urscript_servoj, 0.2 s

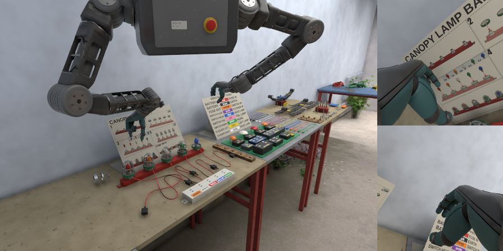R joints -35 82 -37 135 -71 -55 122, 318 -272 326, 57 10 -82, 80 15 58, 42, tips 15 18 124, 24 75 126, 6 75 125, -10 40 66. L joints -25 30 -45 123 145 92 -90, 228 191 193, -8 9 -99, -78 -63 1, 39, tips 15 -10 124, 15 -84 125, 6 -44 74, -10 -41 66. Torso joints 671. Base. Camera -821 251 588, 90 -28 -32, -31 -95 -2
servoj([-0.6167, 1.4329, -0.6396, 2.3477, -1.2361, -0.9614, 2.1369]) # right
rq_move(143) # right
set_thumb([0.015, 0.018, 0.124]) # right
set_index([0.024, 0.075, 0.126]) # right
set_middle([0.006, 0.075, 0.125]) # right
set_ring([-0.010, 0.040, 0.066]) # right
servoj([-0.4308, 0.5278, -0.7823, 2.1501, 2.5329, 1.6044, -1.5728]) # left
rq_move(150) # left
set_thumb([0.015, -0.010, 0.124]) # left
set_index([0.015, -0.084, 0.125]) # left
set_middle([0.006, -0.044, 0.074]) # left
set_ring([-0.010, -0.041, 0.066]) # left
set_torso([0.671])
set_base([0.000, 0.000, 0.0000])

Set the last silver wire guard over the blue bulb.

servoj([-0.6165, 1.4303, -0.6400, 2.3465, -1.2367, -0.9618, 2.1348]) # right
rq_move(144) # right
servoj([-0.5130, 0.7299, -0.7226, 2.2212, 2.6057, 1.5070, -1.6011]) # left
set_thumb([0.015, -0.009, 0.124]) # left
set_index([0.015, -0.085, 0.125]) # left
